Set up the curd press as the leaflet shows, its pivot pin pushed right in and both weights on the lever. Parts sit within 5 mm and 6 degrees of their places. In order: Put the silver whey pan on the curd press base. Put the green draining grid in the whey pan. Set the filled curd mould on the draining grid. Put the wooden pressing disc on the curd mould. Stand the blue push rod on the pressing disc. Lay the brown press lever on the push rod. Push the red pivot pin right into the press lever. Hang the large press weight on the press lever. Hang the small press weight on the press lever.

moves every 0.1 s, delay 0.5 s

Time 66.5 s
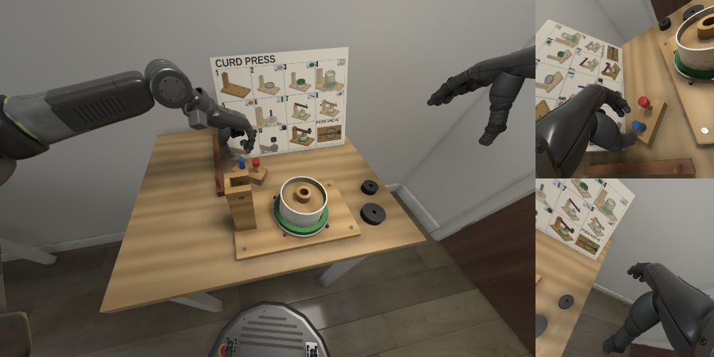C550 R592551331500600500493500600096t515478618i521615619m504615620r487616617l472613596e632537247 L477584346500600500413500451034t515478625i523429626m506429625r490460566l478461559e392539290 E504540

L500516499
L499512499i500506500m500505500
L499507499t500495500i500506500m500505500
L499503499t500495500i500506500m500505500
Lt500495500i500506500m500505500
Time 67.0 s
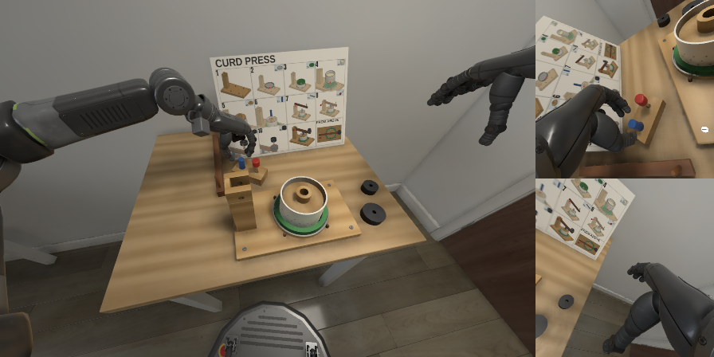C550 R592551331500600500493500600096t515478618i521615619m504615620r487616617l472613596e632537247 L478589346500600500413500451032t515477625i523430626m506430625r490460566l478461559e392541291 E504540

Lt500495500i500505500m500506500
Lt500500499i500501500m500505500
Lt501494498i500504499m500502499
Lt501488496i499506497m500503497r500500497l501500498
Lt501485495i499507497
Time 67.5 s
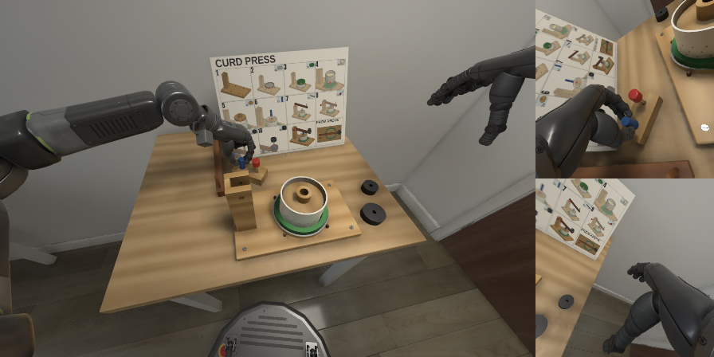C550 R592551331500600500493500600096t515478618i521615619m504615620r487616617l472613596e632537247 L478593346500600500413500451015t515468625i523440626m506438625r490460566l478461559e392543291 E504540

Lt501487496m499504498r500500497l501499497
L499496499m499505498r500500497l501499497
L499492499
L500485499r500500497l500500498
L500478499r500499497l500500498e503487500
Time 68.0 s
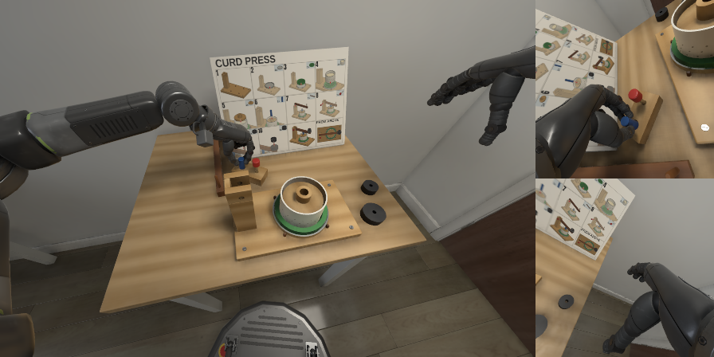C550 R592551331500600500493500600096t515478618i521615619m504615620r487616617l472613596e632537247 L478593346500600500413500451011t515466624i524441625m507440625r490460564l479461558e392543291 E504540

L502471496500501500500
L505466493500502499500r500499497l500499498
L512464486500504498500
L518464480501506497500
L525468472501509495500r500499499l500499498
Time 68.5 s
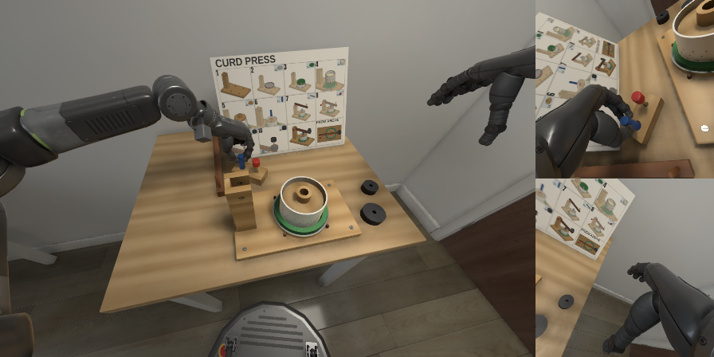C550 R592551331500600500493500600096t515478618i521615619m504615620r487616617l472613596e632536247 L478588346500600500413500451010t515466624i524441625m506440625r490460560l479460554e392540290 E504540

L530474467501510494500
L534481463501512493500e508493504
L536486460502513493500t502489497i498507498r500499499
L537491459502513493500
L536494460501512493500
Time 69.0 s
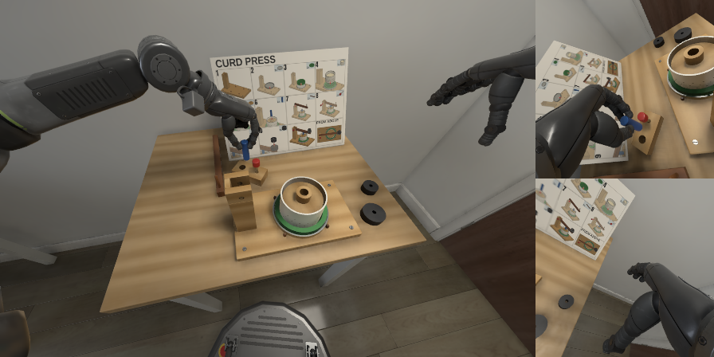C550 R592551331500600500493500600096t515478618i521615619m504615620r487616617l472613596e632537247 L486571338505600501409505459010t515466624i524441625m506440625r490458557l478459552e394534290 E504540

L533497463500511493500
L527500469501510494500t502488496i499508497e513500508
L519502478501507496500t502489497
L511502485500504497500
L505501493500502498500
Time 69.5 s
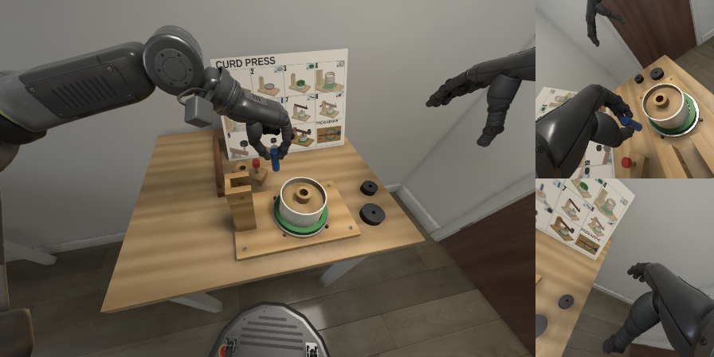C550 R592552332500600500493500600096t515478618i521615619m504615620r487616617l472613596e632537248 L503565321515599502404515478010t515466624i523441626m506440625r490457556l478458551e398533293 E504540

L500500497
L499499499
hold
hold
L499500499500500499500
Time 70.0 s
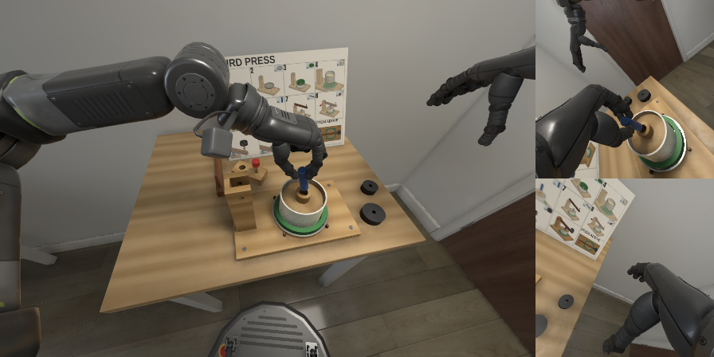C550 R592551332500600500493500600096t515478618i521615619m504615620r487616617l472613596e631537247 L515565308523597501403523491010t515466624i524442625m506441625r490457556l478458551e404533297 E504540

L498502499500500498500
L498505499
L497506499501500499500
L497504499
L497502499500500500500
L498501499499500503500
L500500499499500505500
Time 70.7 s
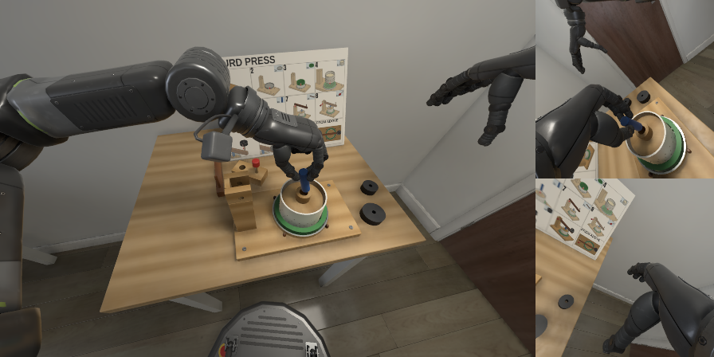C550 R592551332500600500493500600096t515478618i521615619m504615620r487616617l472613596e631537247 L515566308525597501404525491010t515466624i524442625m506441625r490457556l478458551e403534297 E504540

L503499499500500507500
L504499500500500507500
L504499500500500508500
L505500500500500509500
L505501499499500509500
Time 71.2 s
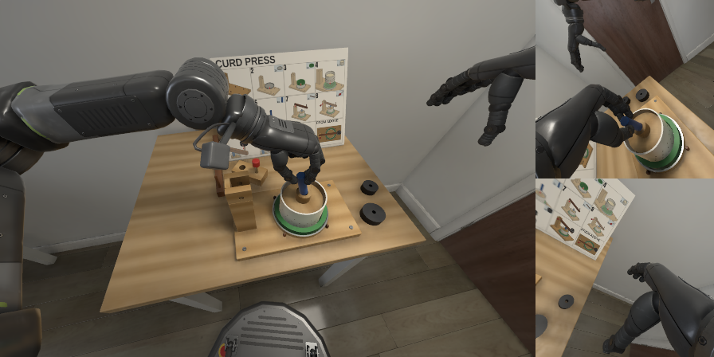C550 R592551332500600500493500600096t515478618i521615619m504615620r487616617l472613596e632537247 L515568308524597501403524491010t515466624i524442625m506441625r490457556l478458551e403535297 E504540

L504504499499499508500
L502507499500499505500
L501509499500500502500
R498498499 L500508499
L499505500e501499500
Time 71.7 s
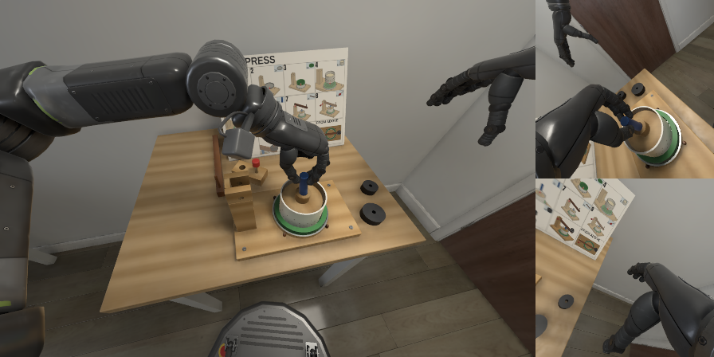C550 R592551332500600500493500600096t515478618i521615619m504615620r487616617l472613596e631537247 L516569308510599500401510491010t515466624i524442625m506441625r490457556l478458551e410530299 E504540

Le500497499
hold
Lt501488497m501504499
L499499499
hold
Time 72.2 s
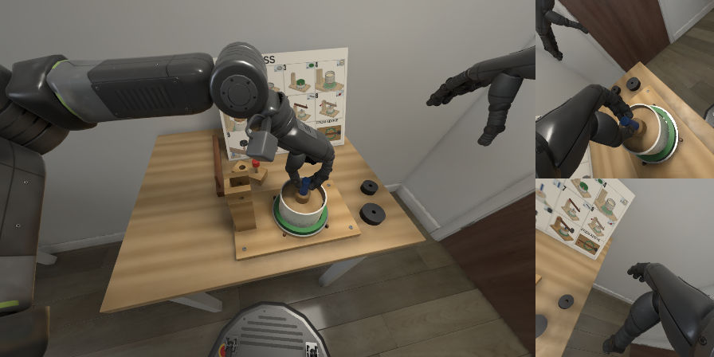C550 R592551332500600500493500600096t515478618i521615619m504615620r487616617l472613596e631536247 L518573308502600498400502490010t515466624i524442625m506441625r490457556l478458551e415528301 E504540

Lt501494498i499504499m499502499
L499499499500499500500t501500500i499500500m499500500
Lt500501500i500499500m499499500
Lt500502500i500498500m500498500
Lt500502500i500498500
